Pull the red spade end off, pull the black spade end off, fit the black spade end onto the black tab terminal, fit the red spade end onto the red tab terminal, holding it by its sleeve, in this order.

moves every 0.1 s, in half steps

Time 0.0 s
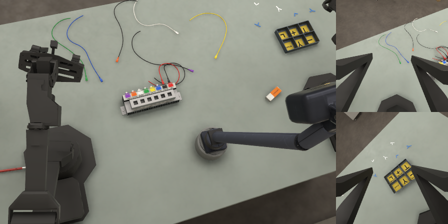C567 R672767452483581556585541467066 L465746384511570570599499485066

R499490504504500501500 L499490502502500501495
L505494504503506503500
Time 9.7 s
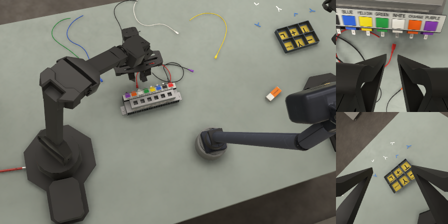C567 R672767451483581556585541467066 L518804396508599494408505461018

L613462520512502487500
L626476512512504487500
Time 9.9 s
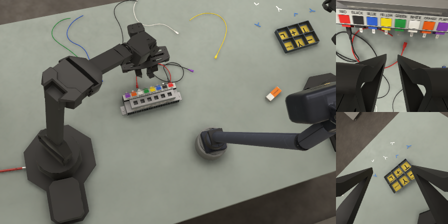C567 R672767451483581556585541467066 L523802398511599496409508460018

L617484507
L597490505
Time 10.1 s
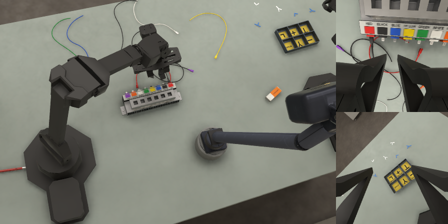C567 R672767451483581556585541467066 L534801398513599499408512462018

L570500503501502498500
L548506500497502503500
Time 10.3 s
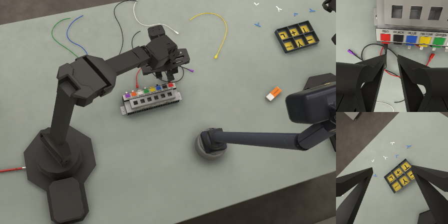C567 R672767451483581556585541467066 L540802398514599499408512462018

L529506501494500505500
L520500502
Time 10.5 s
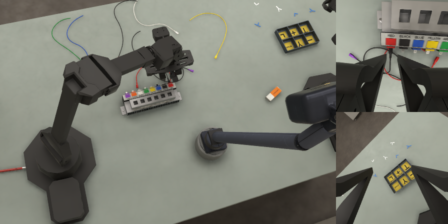C567 R672767451483581556585541467066 L542804398511599496408509462018

L516494503498500499500
L513488504
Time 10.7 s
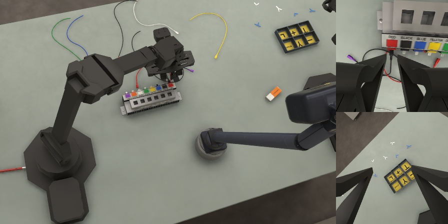C567 R672767451483581556585541467066 L542805398510599495408507462018

hold
hold
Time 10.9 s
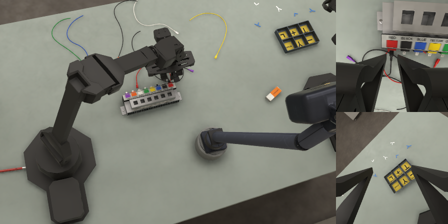C567 R672767451483581556585541467066 L542805397510599494408507462018

L511488504501500498500
L513492504500500500500
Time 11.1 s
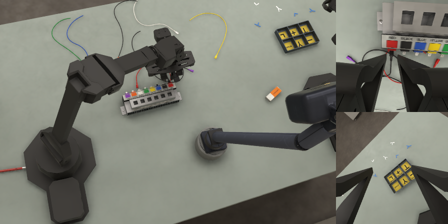C567 R672767451483581556585541467066 L542805397509599494408506462018

L514494502497502501500
hold
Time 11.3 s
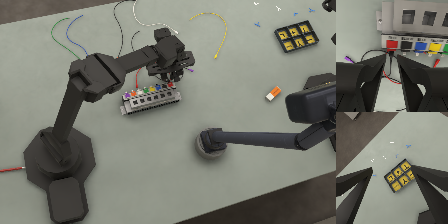C567 R672767451483581556585541467066 L543805397508599492408505462018

L514490502
L513488504
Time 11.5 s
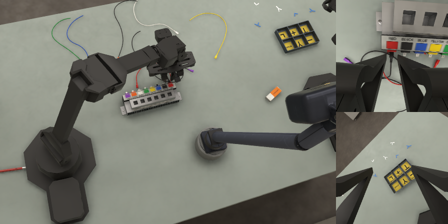C567 R672767451483581556585541467066 L543806397507599492408504462018

hold
L513486504503500497500
L513484504503500497482
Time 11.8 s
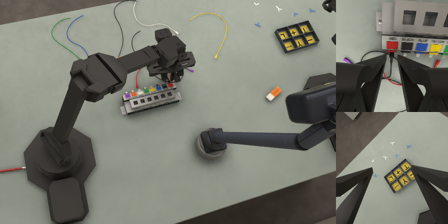C567 R672767451483581556585541467066 L543806397507599491408504462018

hold
hold
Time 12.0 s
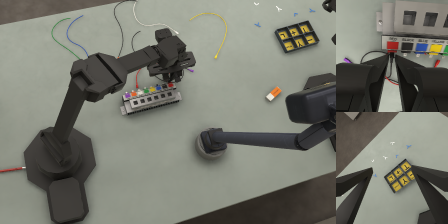C567 R672767451483581556585541467066 L543806397507599491408503462007

L511486505
hold
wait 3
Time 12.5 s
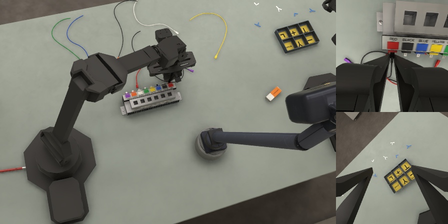C567 R672767451483581556585541467066 L543806397507599491408503462007

L477480556511478499500
L447476597516464501500
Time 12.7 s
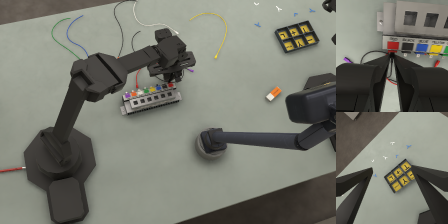C567 R672767451483581556585541467066 L543806397507599491409503459006

L440476605519488500500
L442476608521516498500
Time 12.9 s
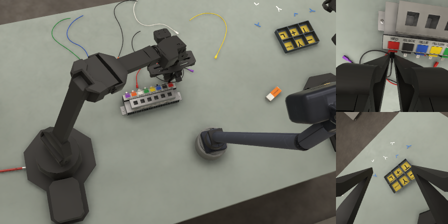C567 R672767451483581556585541467066 L543806398507599492408503460007

L440476605519498500500
L446476594515460500500
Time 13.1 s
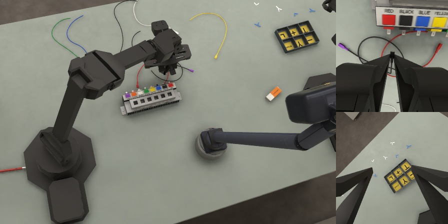C567 R672767451483581556585541467066 L539805404506600496407504464007

L492482525503470497500
L545486468500508494500
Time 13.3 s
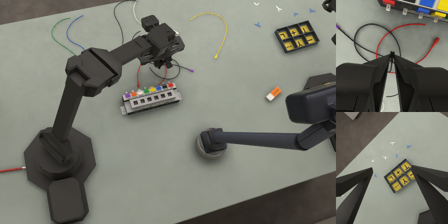C567 R672767451483581556585541467066 L535805409506600497413504450006

L552486460498526493500
hold
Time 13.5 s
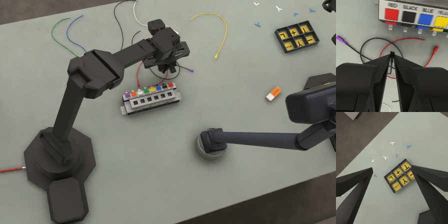C567 R672767451483581556585541467066 L538805405507600496410504456006

hold
L511486505503502497500
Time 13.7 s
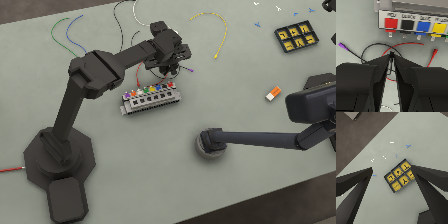C567 R672767451483581556585541467066 L539805403507600494409504459006

hold
hold
L505476506509502492500
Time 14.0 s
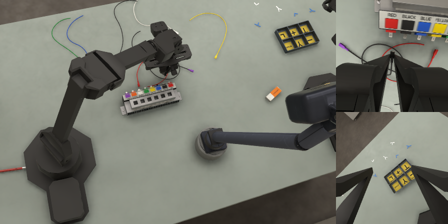C567 R672767451483581556585541467066 L539805403507600494409504459006

L499466502512502489500
L492458493515502484500
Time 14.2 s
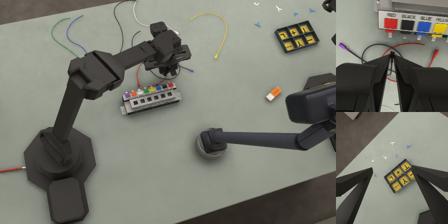C567 R672767451483581556585541467066 L539805403508600496409506460006

L488452486517504480500
L493468481510504486500
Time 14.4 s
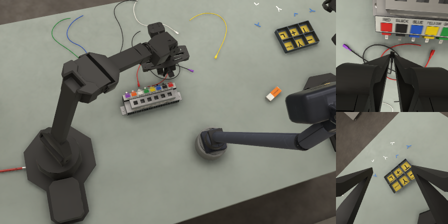C567 R672767451483581556585541467066 L538803402511599499409510461006

L501488484502504494500
L506496487496502501500
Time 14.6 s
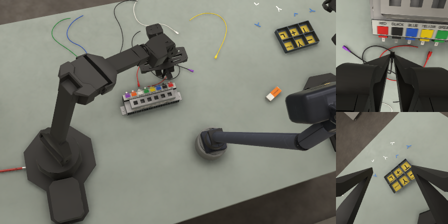C567 R672767451483581556585541467066 L537803400513599499408511461006

hold
hold
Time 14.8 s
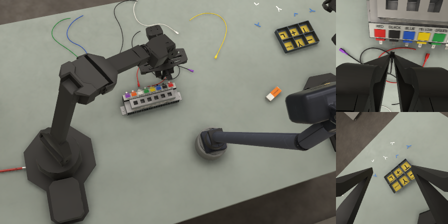C567 R672767451483581556585541467066 L537804399511599497408509461006

L512488502501502498500
hold
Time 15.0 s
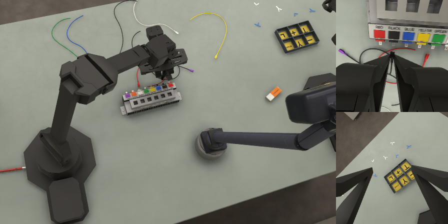C567 R672767451483581556585541467066 L537804399511599496408509461006

hold
L514490502501500498500
